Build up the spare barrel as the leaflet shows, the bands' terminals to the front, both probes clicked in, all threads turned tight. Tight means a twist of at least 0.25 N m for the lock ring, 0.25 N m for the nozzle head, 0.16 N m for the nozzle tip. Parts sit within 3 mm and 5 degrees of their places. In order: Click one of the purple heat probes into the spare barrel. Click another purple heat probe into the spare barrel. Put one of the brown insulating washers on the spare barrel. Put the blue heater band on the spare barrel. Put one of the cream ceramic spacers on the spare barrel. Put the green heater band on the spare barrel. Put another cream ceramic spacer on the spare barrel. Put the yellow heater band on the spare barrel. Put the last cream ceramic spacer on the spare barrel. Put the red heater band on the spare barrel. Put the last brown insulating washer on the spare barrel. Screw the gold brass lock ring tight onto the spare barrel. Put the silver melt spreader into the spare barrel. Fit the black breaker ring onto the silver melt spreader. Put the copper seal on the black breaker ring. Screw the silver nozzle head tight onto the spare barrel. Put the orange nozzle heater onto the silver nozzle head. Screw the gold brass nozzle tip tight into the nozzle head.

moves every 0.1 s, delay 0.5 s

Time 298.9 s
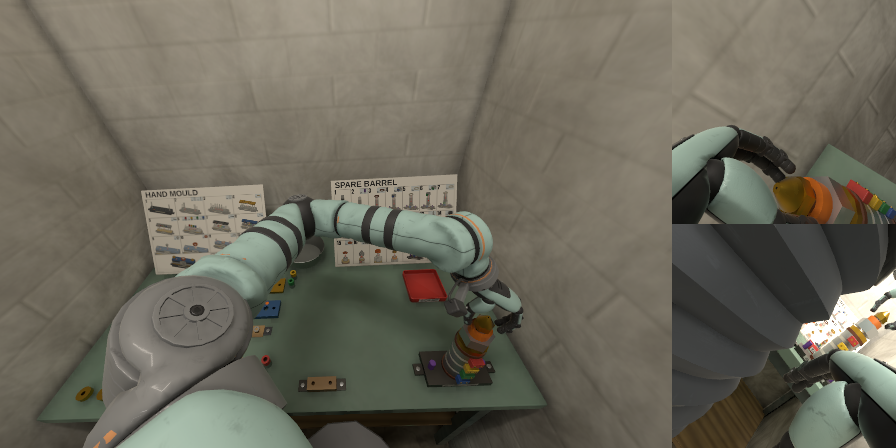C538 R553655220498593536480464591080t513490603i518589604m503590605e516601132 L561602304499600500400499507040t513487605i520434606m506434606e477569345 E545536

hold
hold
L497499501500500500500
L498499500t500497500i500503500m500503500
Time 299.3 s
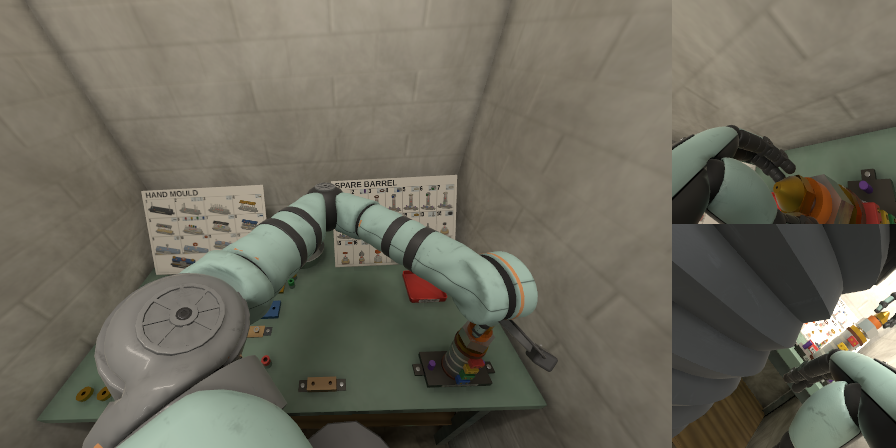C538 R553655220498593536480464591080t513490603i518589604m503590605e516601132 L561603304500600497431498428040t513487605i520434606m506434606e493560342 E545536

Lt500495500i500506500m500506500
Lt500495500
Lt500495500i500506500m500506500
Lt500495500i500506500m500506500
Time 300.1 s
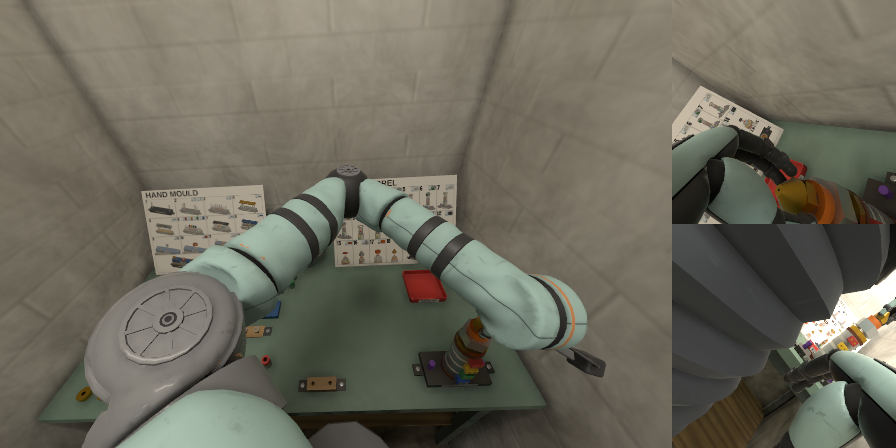C538 R553655220498593536480464591080t513490603i518589604m503590605e515601132 L561602305501600499454500411032t513483605i520439606m506439606e500552339 E545536

Lt501480494i498509497m499507496
L499498499500504500500t502478493i499510497m500508496
L499499499499524500500t502479494m500509497
L499499499499545500500t501480494i499511497m500509497
L498498500500554500500
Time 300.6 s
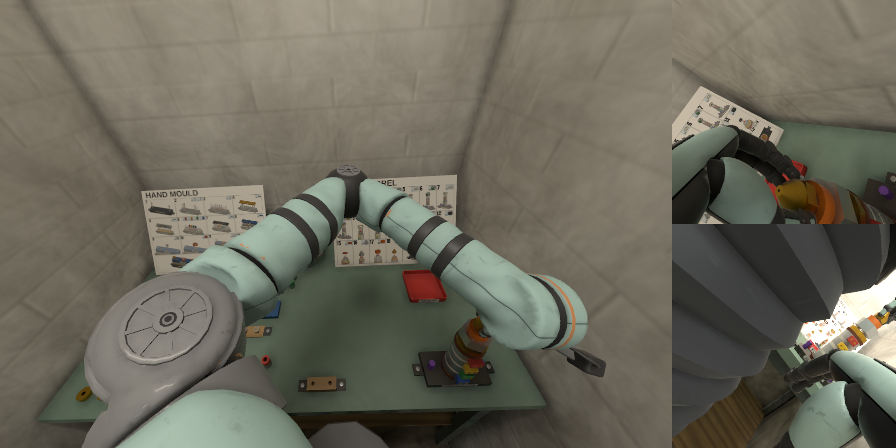C538 R553655220498593536480464591080t513490603i518589604m503590605e515601132 L561602305500600499454500411025t513481605i520444606m505445606e500552339 E545536

L498499500500556499500m500510496
L499499500500557499500e463523507
L499498500499557499500
L499498500499556499500
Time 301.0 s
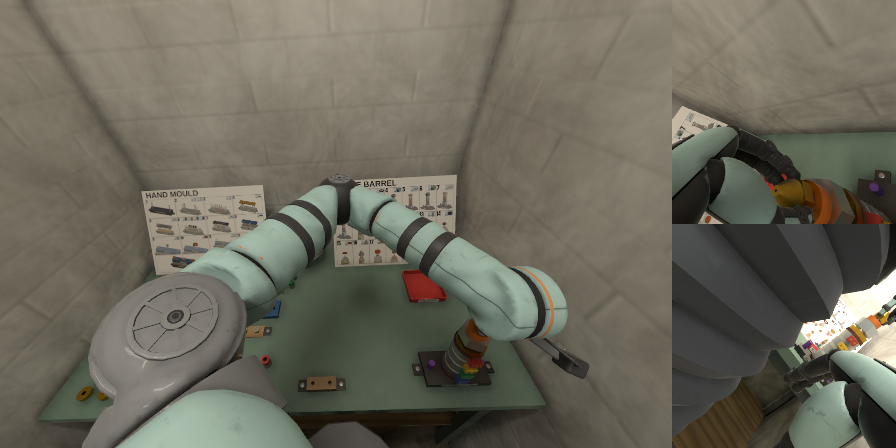C538 R553655221498593537480464591080t513490603i518589604m503590605e515601133 L561603304499600498433498425021t513478604i521445605m505444605e496557341 E545536

L499499500499556499500
L499498500499556499500e515506494
L499498500499556500500
L499498499499557500500
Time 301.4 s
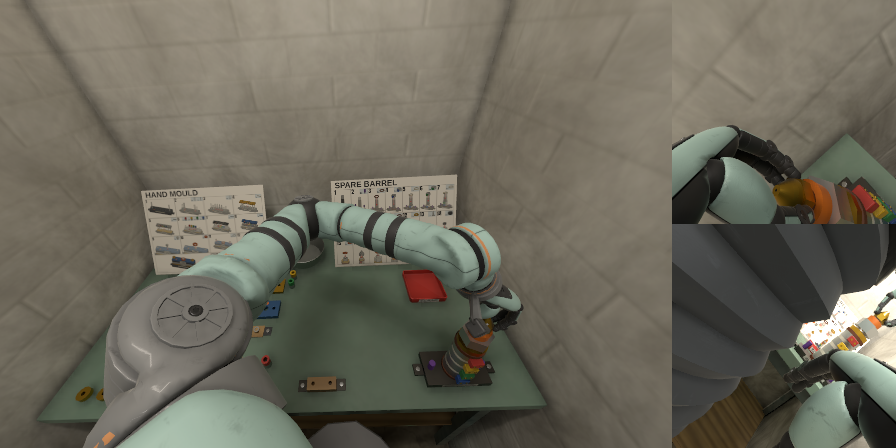C538 R553655220498593536480464591080t513490603i518589604m503590605e516601132 L561602304498600500400498502021t514478604i521446605m505444605e479570345 E545536

L499498499499557500500
L499498499500557500500
L499498499500553500500
L499498498500533500500
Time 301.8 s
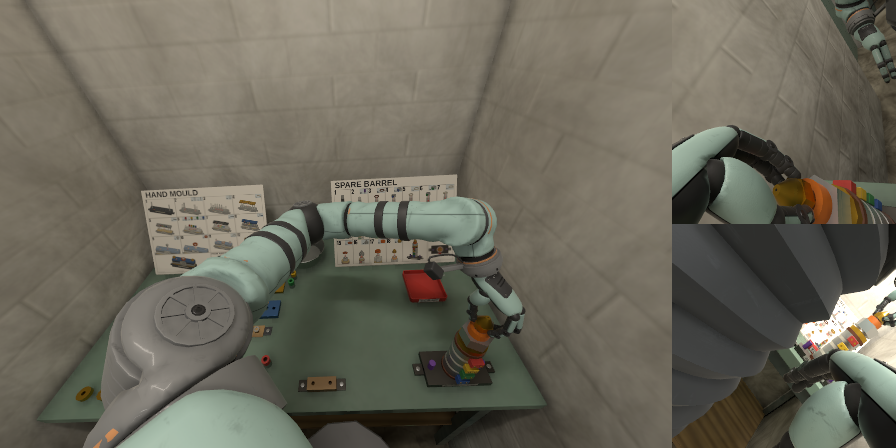C538 R553655220498593536480464591080t513490603i518589604m503590605e515601132 L561603304499600500436499576021t514478604i521446605m505444605e479573344 E545536

L499498498
hold
hold
Lt499486496i498506498m500507497
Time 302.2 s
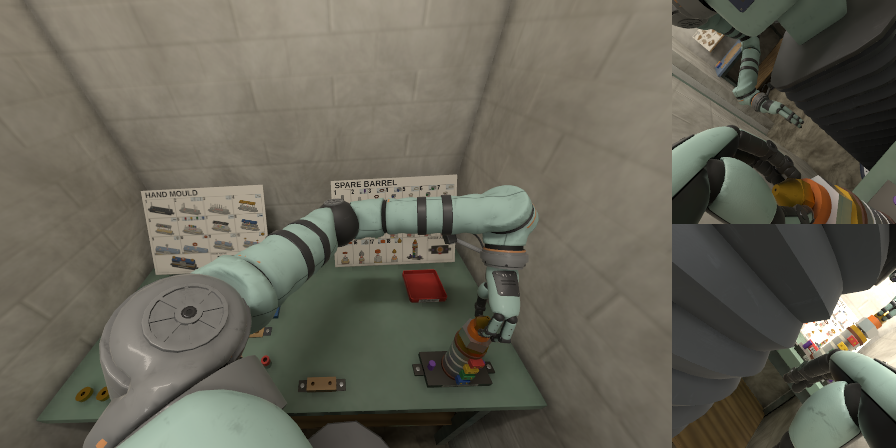C538 R553655220498593536480464591080t513490603i518589604m503590605e515601132 L560603304500600500516500599021t513478604i521446605m505444605e495569339 E545536

Lt500495499i499502499m500502499
Lt500501500i500499500m500499500
Lt500501500i500499500
L500498499t500501500i500498500m500498500
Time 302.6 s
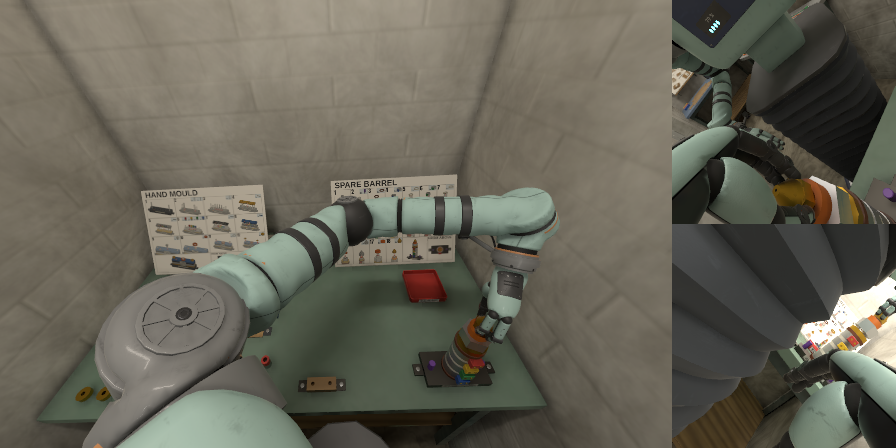C538 R553655220498593536480464591080t513490603i518589604m503590605e515601132 L561603304500600500534500594021t514479604i521446605m505445605e501566336 E545536

Lt500501500i500497500m500497500
Lt500504500i500493500m500494500
Lt499508500i500490500m500492500
Lt499506500i499493500
Lt499503500
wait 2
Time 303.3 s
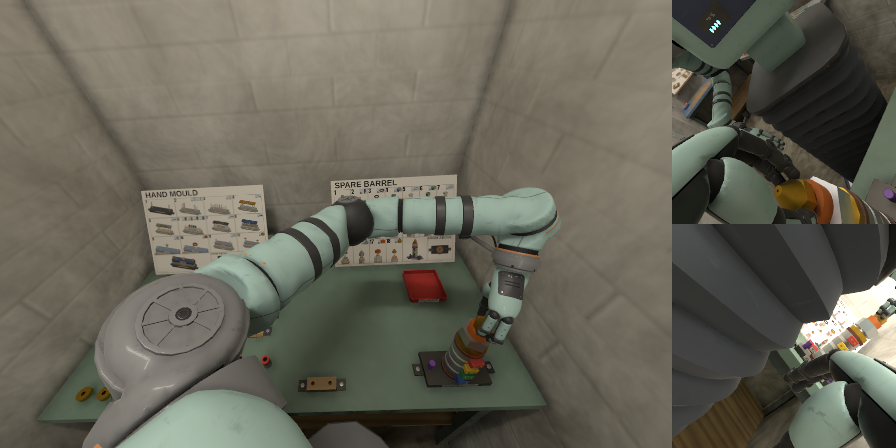C538 R553655220498593536480464591080t513490603i518589604m503590605e515601132 L561602304500600500534500594027t514482605i521443605m506442605e501566336 E545536

L499498499500496500500t500499500
L499499499500476500500
L499499500501455500500e467518514
L498498501501445500500
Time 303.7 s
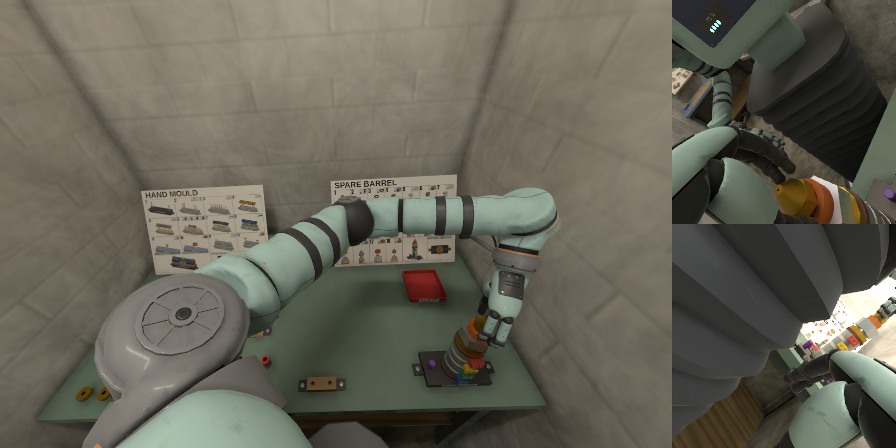C538 R553655220498593536480464591080t513490603i518589604m503590605e515601132 L561602304499600500534500594041t513488605i520435605m506435605e501566336 E545536

L498499501500443500500
L499499500500443499500
L500498499500443499500e469501509
L500498499499443499500
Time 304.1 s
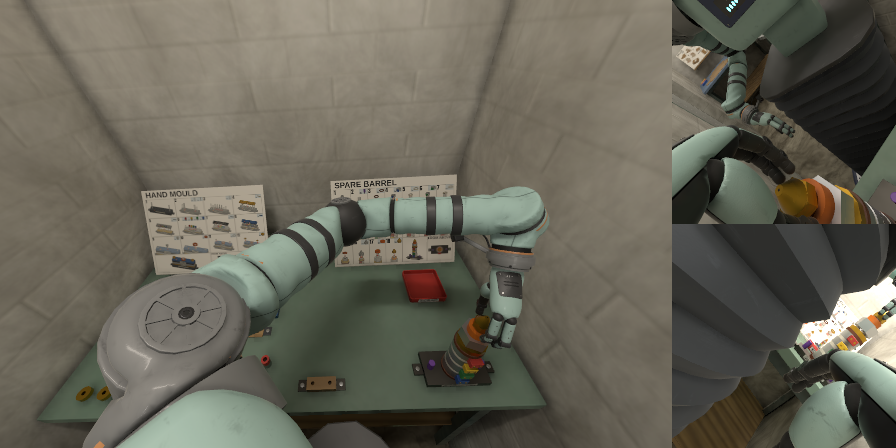C538 R553655220497593536480464591080t513490603i518589604m503590605e515601132 L561603304499600500509500600040t513487605i520435605m506434605e498568338 E545536

L500498499500443499500
L500498500500443499500e505492501
L500498500500443499500
L500498500501443499500
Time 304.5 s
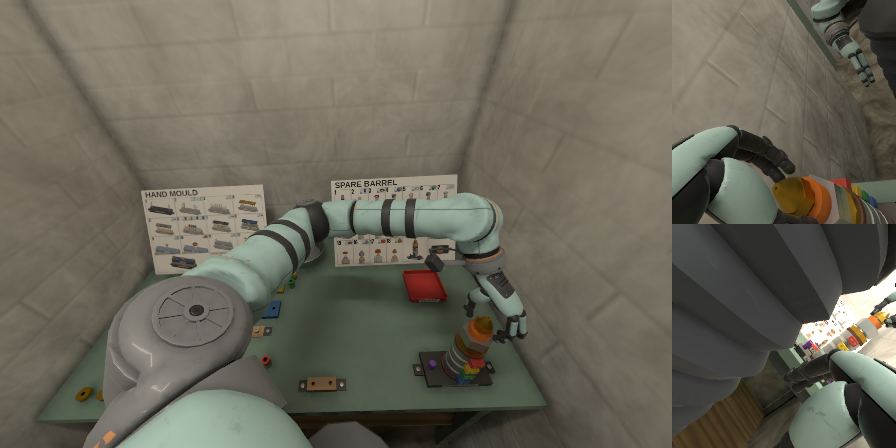C538 R553655220498593536480464591080t513490603i518589604m503590605e516601132 L561603304498600501430498571040t513487605i520435605m506434605e482572343 E545536

L500497500501442500500
L500497499501443500500
L500497500502447500500
L500497501503467500500
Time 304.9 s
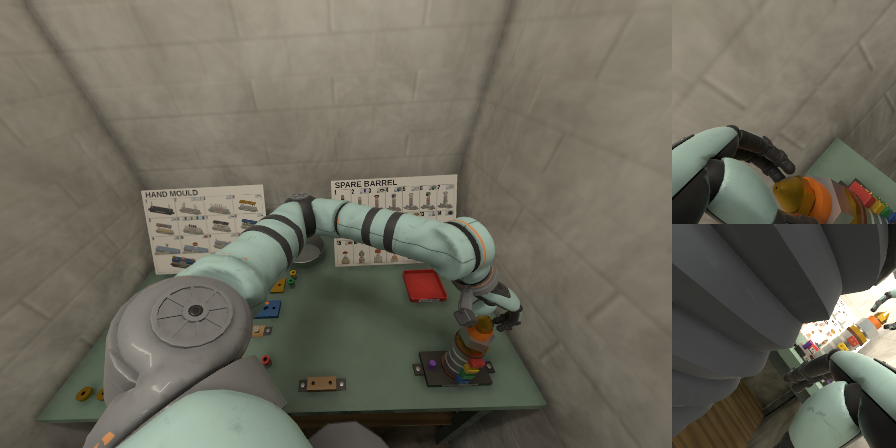C538 R553655220498593536480464591080t513490603i518589604m503590605e516601132 L561603304498600499400498493040t513487605i520435605m506434605e477569345 E545536

L499497500502488500500
hold
L498498501
Lt500497500i500503500m500503500
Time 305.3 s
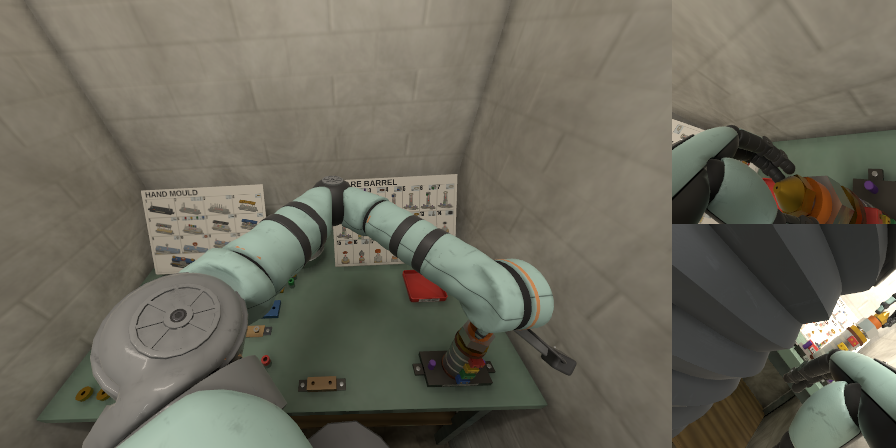C538 R553655220498593536480464591080t513490603i518589604m503590605e515601132 L561602304500600497441498420040t513487605i520435605m506434605e493559342 E545536

Lt500495500i500505500m500505500
hold
Lt499495500i500505500m500505500
Lt499495500i500505500m500505500
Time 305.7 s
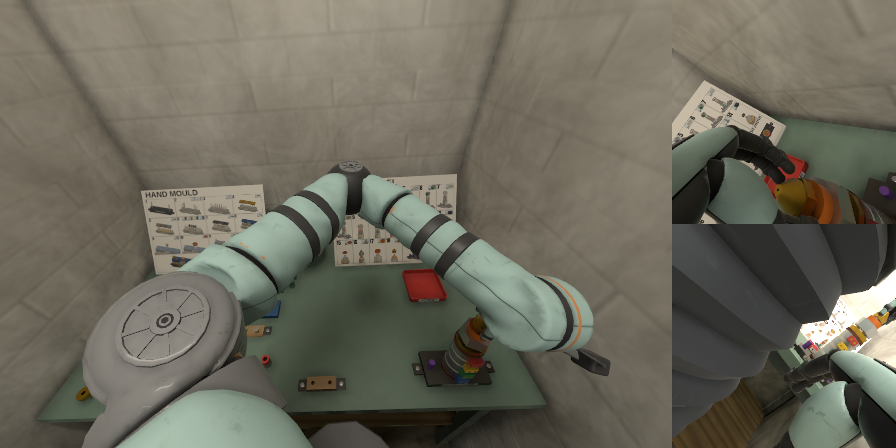C538 R553655220498593536480464591080t513490603i518589604m503590605e515601132 L561602305501600499458500409040t513487605i520435605m506434605e501550338 E545536

Lt500501500i500505500m500505500
Lt500501500i500505500m500505500
Li499500500m500505500
Li500499500m500505500
